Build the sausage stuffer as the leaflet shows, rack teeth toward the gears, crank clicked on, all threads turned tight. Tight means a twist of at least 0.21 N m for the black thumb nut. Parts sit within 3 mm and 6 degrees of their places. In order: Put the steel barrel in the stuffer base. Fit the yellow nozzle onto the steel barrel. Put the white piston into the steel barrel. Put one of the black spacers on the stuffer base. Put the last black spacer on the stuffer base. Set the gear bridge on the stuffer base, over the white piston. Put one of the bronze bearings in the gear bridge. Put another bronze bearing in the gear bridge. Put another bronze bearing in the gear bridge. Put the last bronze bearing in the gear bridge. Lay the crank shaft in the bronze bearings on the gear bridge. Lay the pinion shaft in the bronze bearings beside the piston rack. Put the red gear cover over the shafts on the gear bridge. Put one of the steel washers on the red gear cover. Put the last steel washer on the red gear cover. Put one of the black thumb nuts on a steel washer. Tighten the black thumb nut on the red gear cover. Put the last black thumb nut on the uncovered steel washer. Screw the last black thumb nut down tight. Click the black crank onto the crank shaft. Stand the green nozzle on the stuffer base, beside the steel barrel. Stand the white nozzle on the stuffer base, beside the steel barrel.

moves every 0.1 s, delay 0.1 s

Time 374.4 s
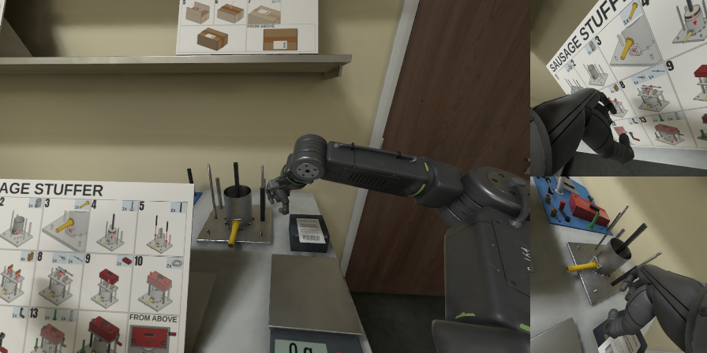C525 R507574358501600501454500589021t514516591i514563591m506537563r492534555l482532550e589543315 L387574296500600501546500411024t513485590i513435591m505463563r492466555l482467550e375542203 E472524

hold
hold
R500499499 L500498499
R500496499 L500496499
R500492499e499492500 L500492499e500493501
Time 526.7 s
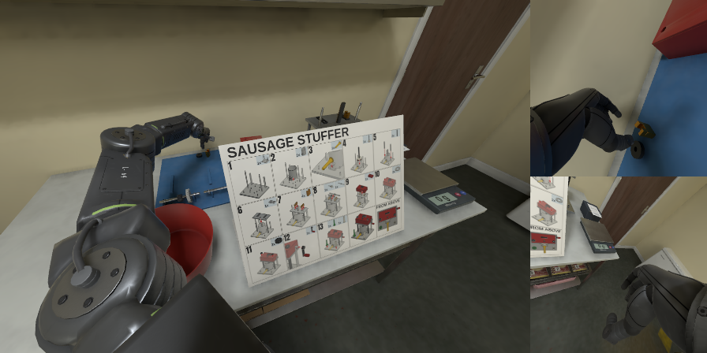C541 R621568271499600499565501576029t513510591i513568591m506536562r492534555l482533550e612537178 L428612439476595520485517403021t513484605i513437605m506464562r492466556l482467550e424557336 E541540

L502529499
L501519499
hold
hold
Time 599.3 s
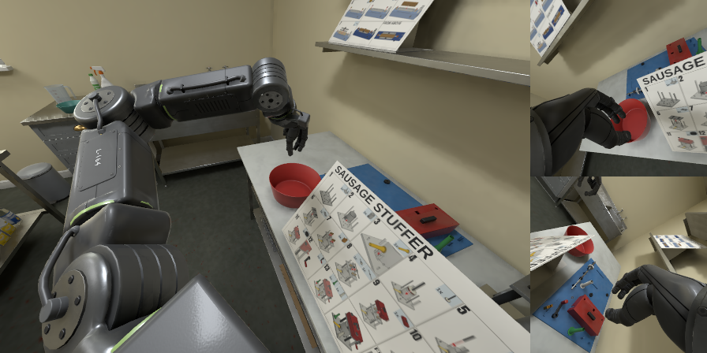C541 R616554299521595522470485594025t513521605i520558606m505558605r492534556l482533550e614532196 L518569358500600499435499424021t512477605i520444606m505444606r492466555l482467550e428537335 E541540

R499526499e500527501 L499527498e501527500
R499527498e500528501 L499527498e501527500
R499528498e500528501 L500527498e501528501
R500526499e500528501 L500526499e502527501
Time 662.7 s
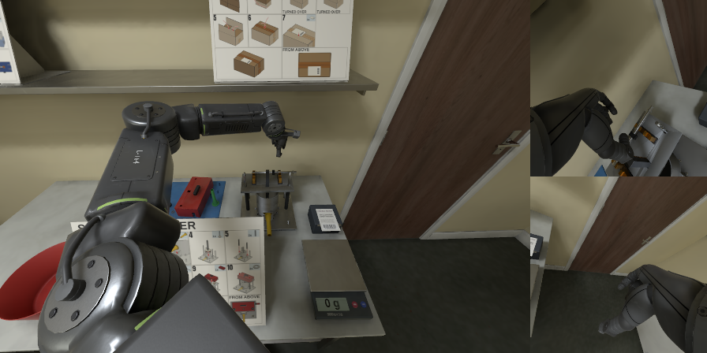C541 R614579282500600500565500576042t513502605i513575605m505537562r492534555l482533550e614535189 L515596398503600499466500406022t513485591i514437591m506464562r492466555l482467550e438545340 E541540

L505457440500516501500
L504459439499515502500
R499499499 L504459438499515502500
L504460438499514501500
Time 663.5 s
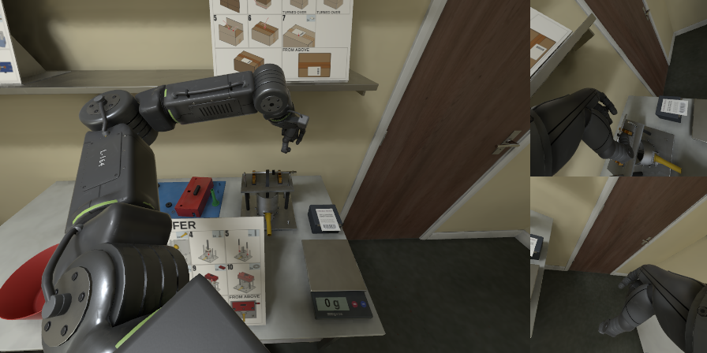C541 R614579282500600500565500576042t513502605i513577605m505537562r492534555l482533550e614535189 L518570362501600501438501422022t513485591i514437591m506464562r492466555l482467550e428539336 E541540

hold
hold
L499499499
hold
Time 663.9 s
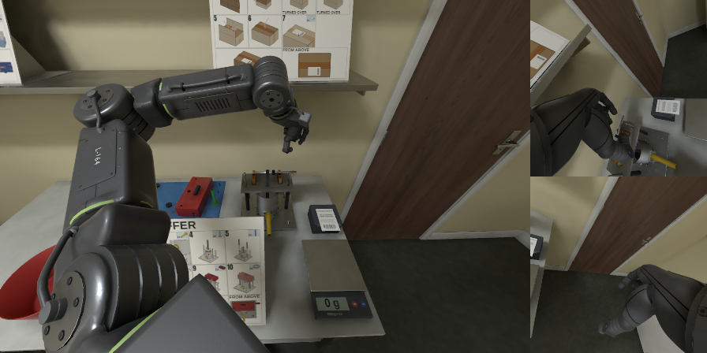C541 R614579282500600500565500576042t513502605i513577605m505537562r492534555l482533550e614535189 L519568358500600500435500424022t513485591i514437591m506464562r492466555l482467550e428537335 E541540

B498502502
B491509507
B481519513
B471528520
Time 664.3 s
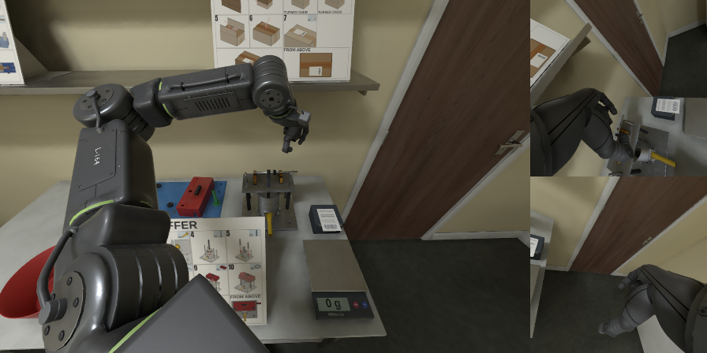C541 R613579282499600500565501576042t513502605i513577605m505537562r492534555l482533550e612535189 L518568358499600500435499424022t513485591i514437591m506464562r492466555l482467550e426537335 E540540

B464535526
B458540530
B456543531
B456542531
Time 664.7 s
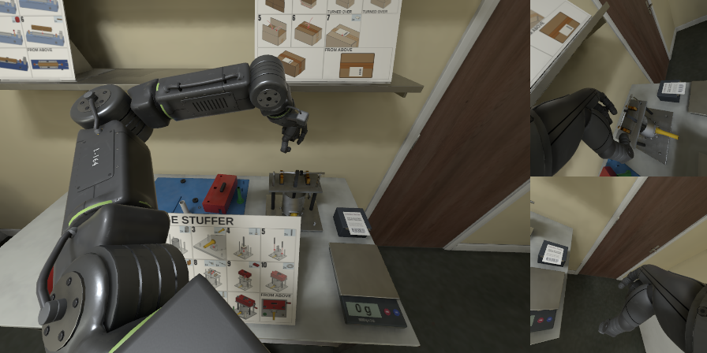C541 R613578282500600500564500576042t513502605i513577605m505537562r492534555l482533550e614535189 L518568358500600500435500424022t513485591i514437591m506464562r492466555l482467550e427537334 E540540

B458540530
B463535526
B471528521
B480520515
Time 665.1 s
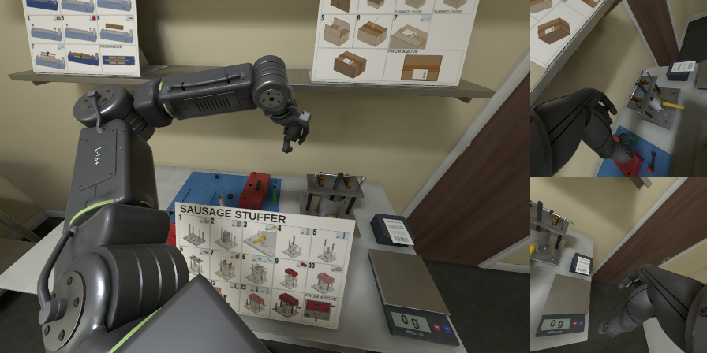C541 R614578282500600500565500576042t513502605i513577605m505537562r492534555l482533550e615535189 L519568358500600500435500424022t513485591i514437591m506464562r492466555l482467550e430537335 E541540

B490510507
B496507504
B494513508
B487526514
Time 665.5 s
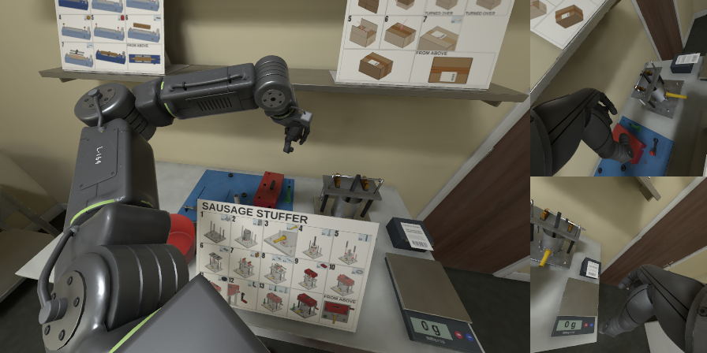C540 R615578282500600500565500576042t513502605i513577605m505537562r492534555l482533550e615536189 L520568358500600500435500424022t513485591i514437591m506464562r492466555l482467550e430537335 E541540

B480537520
B475547525
B472552529
B470555530
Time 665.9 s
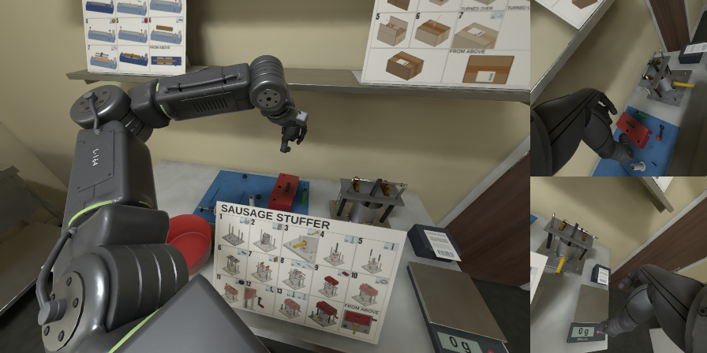C540 R612579282500600500564500576042t513502605i513577605m505537562r492534555l482533550e612535190 L517568358499600500435499424022t513485591i514437591m506464562r492466555l482467550e425537335 E540540

B471553530
B474549527
B478541523
B483532518
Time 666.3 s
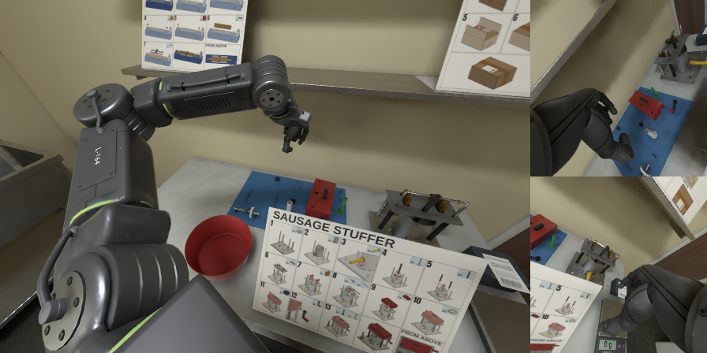C541 R614578282500600500565500576042t513502605i513577605m505537562r492534555l482533550e615535189 L519568358500600500435500424022t513485591i514437591m506464562r492466555l482467550e430537334 E541540

B489520512
B495510506
B497509505
B495518509
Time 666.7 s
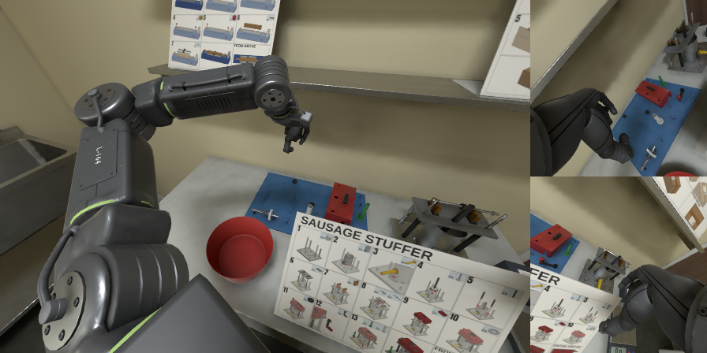C541 R615578282500600500565500576042t513502605i513577605m505537562r492534555l482533550e616536188 L520568358500600500435500424022t513485591i514437591m506464562r492466555l482467550e432537335 E541540

B491531515
B488542522
R486495504 B485550526
B483556529
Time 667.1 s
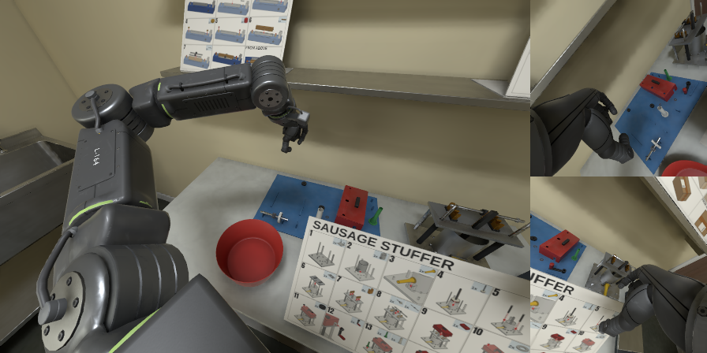C540 R612579283499600500565500576042t513502605i513577605m505537562r492534555l482533550e611535191 L517568359499600500435499424022t513485591i514437591m506464562r492466555l482467550e424537336 E540540

B482558530
B482556529
B484550526
B487543523
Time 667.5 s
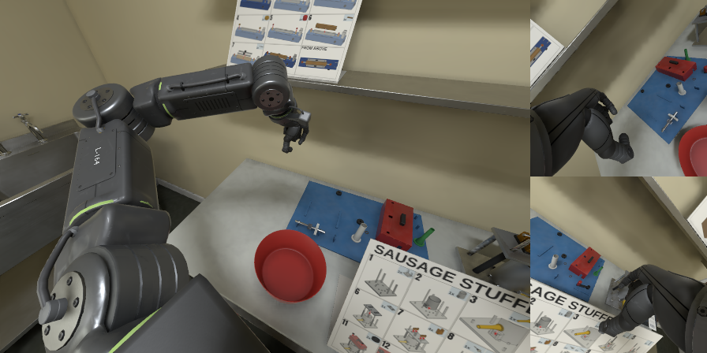C541 R614579282500600500565500576042t513502605i513577605m505537562r492534555l482533550e615535188 L519568358500600500435500424022t513485591i514437591m506464562r492466555l482467550e429537334 E541540

B490534518
B493522511
B497510505
B499508504
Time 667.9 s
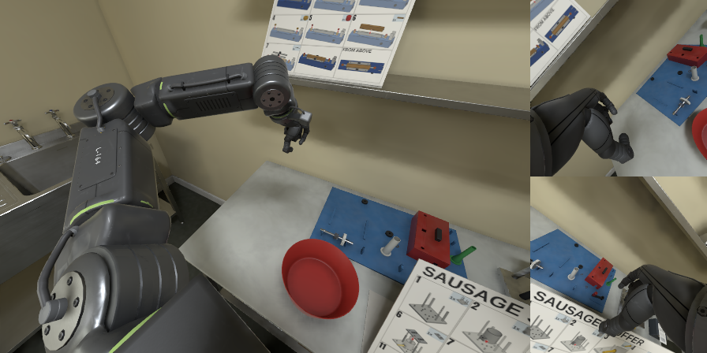C541 R615578282500600500565500576042t513502605i513577605m505537562r492534555l482533550e616536188 L519568358500600499435500424022t513485591i514437591m506464562r492466555l482467550e431537334 E541540

B499516508
B498529514
B497540520
B495549524
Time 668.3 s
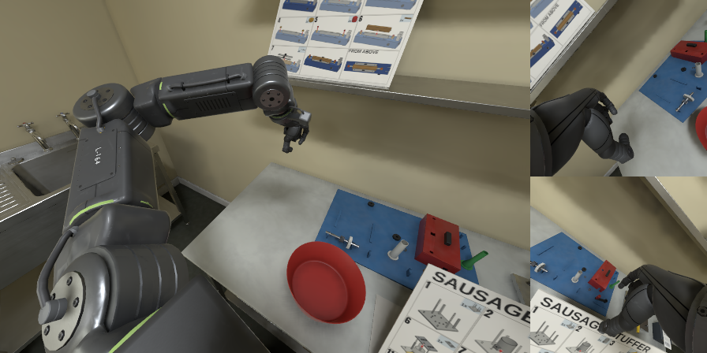C540 R613580283499600501565500576042t513502605i513577605m505537562r492534555l482533550e610536192 L518567359499600500435499424022t513485591i514437591m506464562r492466555l482467550e425537337 E540540

B494555527
B494558527
B495557527
B495553526
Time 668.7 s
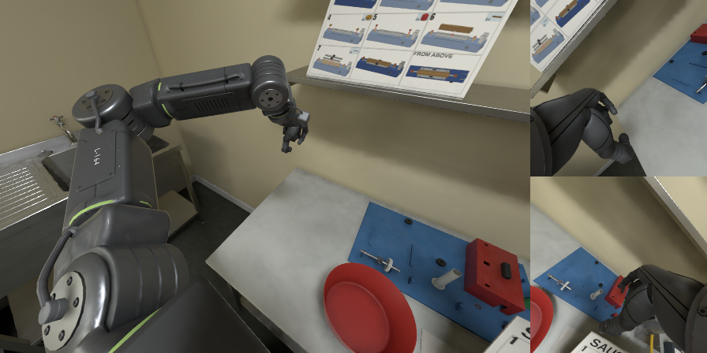C541 R614578282500600500565500576042t513502605i513577605m505537562r492534555l482533550e615535188 L519568358500600499435500424022t513485591i514437591m506464562r492466555l482467550e429537334 E541540

B495547524
B496539519
B498529514
B499517508
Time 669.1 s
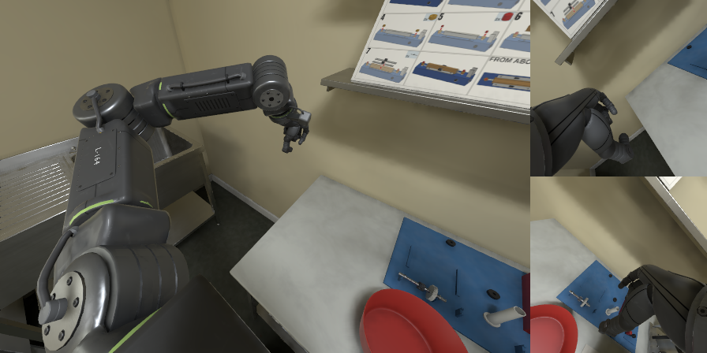C541 R614579282500600500565500576042t513502605i513577605m505537562r492534555l482533550e615535188 L519568358500600499435499424022t513485591i514437591m506464562r492466555l482467550e429537334 E541540

hold
hold
hold
hold
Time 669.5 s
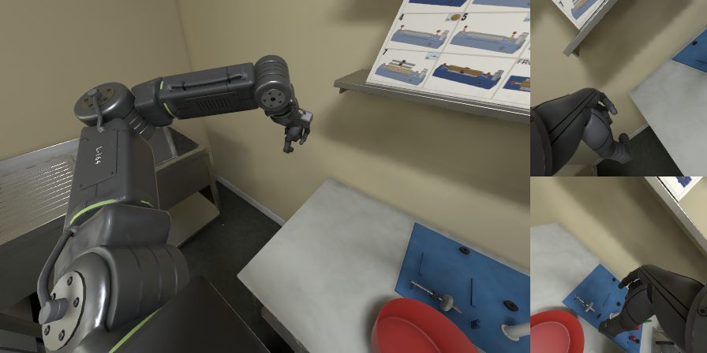C541 R614579282500600500565500576042t513502605i513577605m505537562r492534555l482533550e615536188 L519568358500600500435500424022t513485591i514437591m506464562r492466555l482467550e430536335 E541540

hold
hold
hold
hold
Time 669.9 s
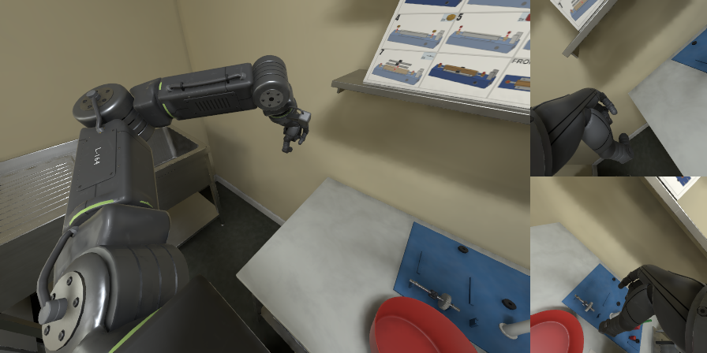C541 R614579282500600500565500576042t513502605i513577605m505537562r492534555l482533550e614535189 L519568358500600500435500424022t513485591i514437591m506464562r492466555l482467550e429537335 E541540

hold
R505511500
R508524503
R513540507
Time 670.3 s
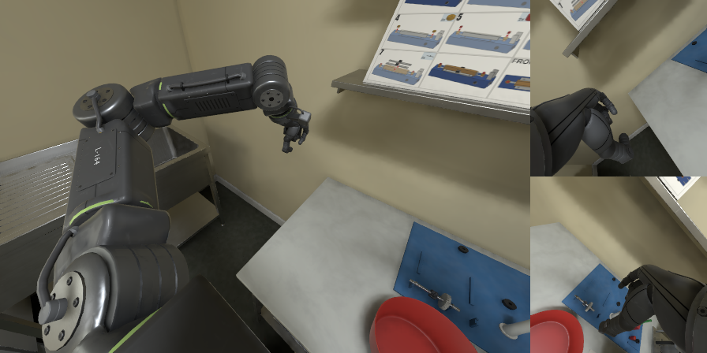C541 R614579283500600500565500576042t513502605i513577605m505537562r492534555l482533550e614536190 L518568358500600500435500424022t513485591i514437591m506464562r492466555l482467550e428537335 E541540

R517551509
R521558509e506521512
R522561509e505520516
R522562509
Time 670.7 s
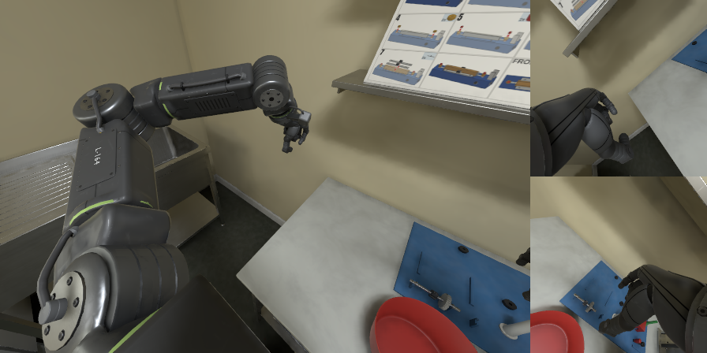C541 R619594285500600499565501576042t513502605i513577605m505537562r492534555l482533550e616541192 L519568358500600500435500424022t513485591i514437591m506464562r492466555l482467550e428537335 E541540

R521563509
R521563510
R522562510
R522562510501501499500e501526526
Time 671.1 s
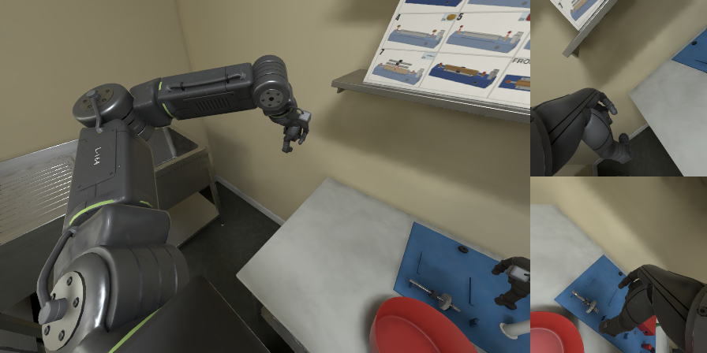C541 R626614289499600499565501576042t513502605i513577605m505537562r492534555l482533550e617548198 L518568358500600500435500424022t513485591i514437591m506464562r492466555l482467550e428537335 E541540

R522562510
R522562510
R522562510
R522562510
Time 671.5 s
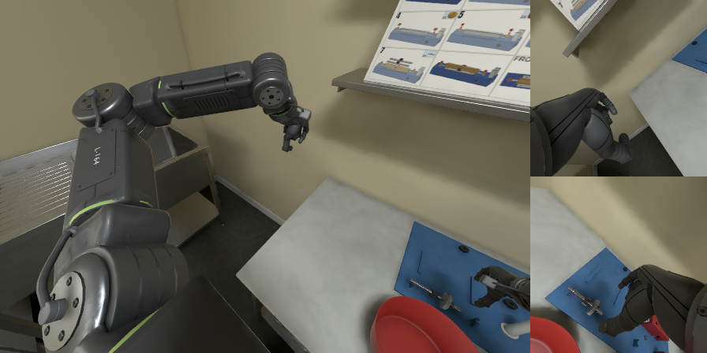C541 R634633292500600499565501576042t513502605i513577605m505537562r492534555l482533550e617556206 L518567358500600500435500424022t513485591i514437591m506464562r492466555l482467550e428536335 E541540

R522561510e490535532
R519554508
R515544507
R510529504
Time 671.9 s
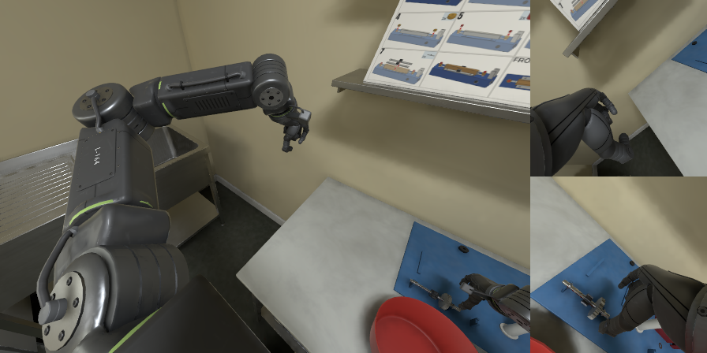C541 R641654296499600499565501576042t513502605i513577605m505537562r492534555l482533550e615568216 L518568358500600500435500424022t513485591i514437591m506464562r492466555l482467550e428537335 E541540

hold
hold
hold
hold
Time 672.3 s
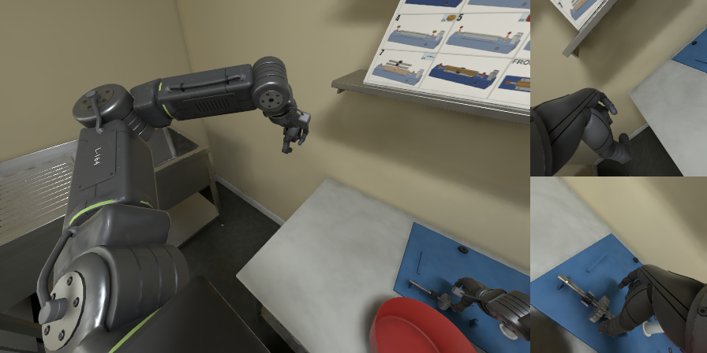C541 R643662297500600500565500576042t513502605i513577605m505537562r492534555l482533550e613574220 L518568358500600500435500424022t513485591i514437591m506464562r492466555l482467550e428537335 E541540

hold
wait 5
R498508499500501501500
R498516499
R497525499
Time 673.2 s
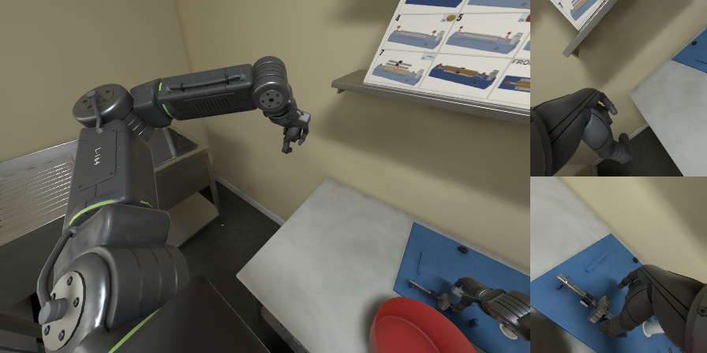C541 R644662297500600500565500576042t513502605i513577605m505537562r492534555l482533550e613574220 L518568358500600500435500424022t513485591i514437591m506464562r492466555l482467550e428537335 E541540

R498528499500501500500
R498526499
R499520499
R499512499
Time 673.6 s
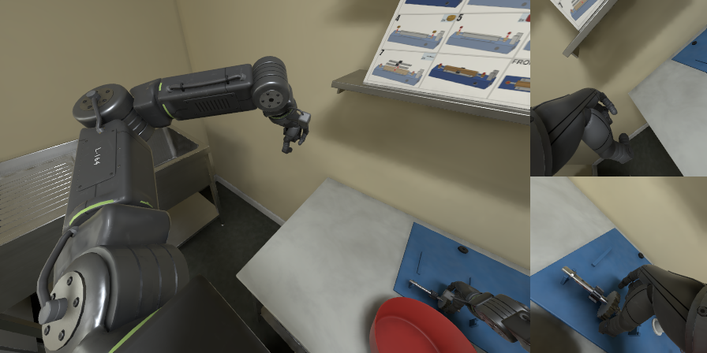C541 R643671297499600500566501575042t513502605i513577605m505537562r492534555l482533550e610580223 L518568358500600500435499424022t513485591i514437591m506464562r492466555l482467550e428537335 E541540

R499506499
hold
hold
hold
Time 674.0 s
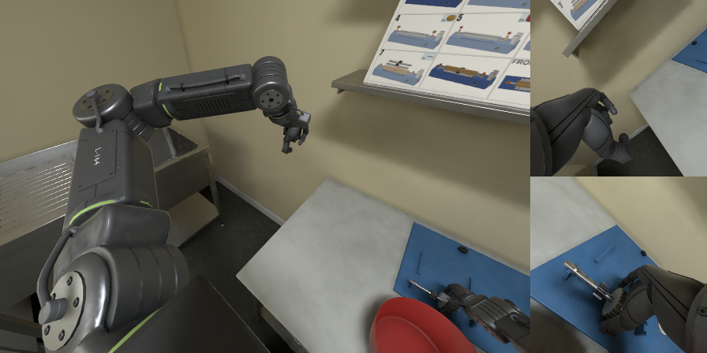C541 R643674297499600500566501575042t513502605i513577605m505537562r492534555l482533550e609583224 L518568358500600500435500424022t513485591i514437591m506464562r492466555l482467550e428537335 E541540

Rt500501500i500497500
Rt500503500i500495500
Ri500495500
Rt500503500i500495500
Rt500503500i500495500
Ri500495500
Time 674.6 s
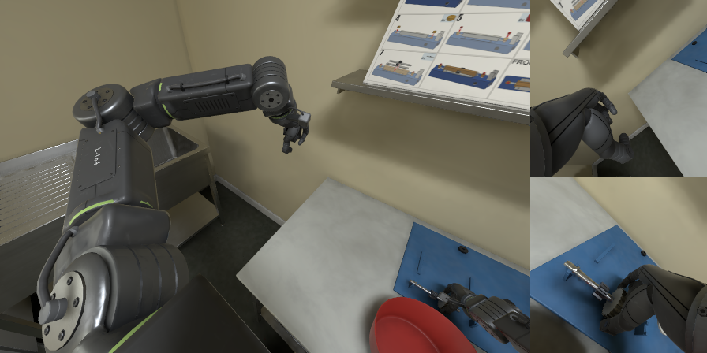C541 R643674297499600500566501575037t513505605i513571605m505537562r492534555l482533550e609583224 L518568358500600500435500424022t513485591i514437591m506464562r492466555l482467550e428537335 E541540

Rt500503500i500495500
Rt500503500i500501500
Rt500503500i500501500
Rt500503500
Rt500504500
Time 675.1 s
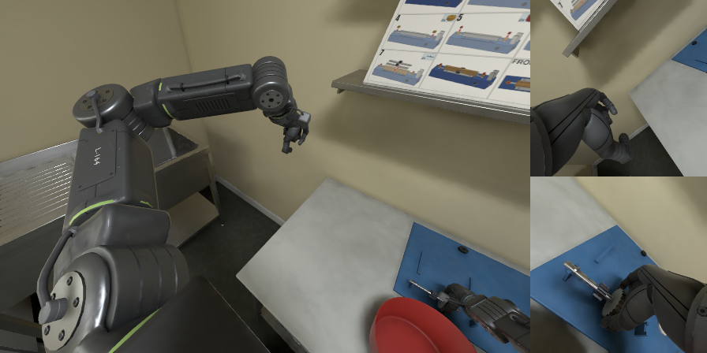C541 R643674297499600500566501575031t513510605i513569605m505537562r492534555l482533550e609583224 L518568358500600500435500424022t513485591i514437591m506464562r492466555l482467550e428537335 E541540

Rt500504500
Rt500500499
Rt501514498i501485498m500500499r500500499l500500499
Rt502528493i503471493m500500497r500500498l500500498
Rt504539486i505462486r500500497l501500498
Rm500500497l501501498
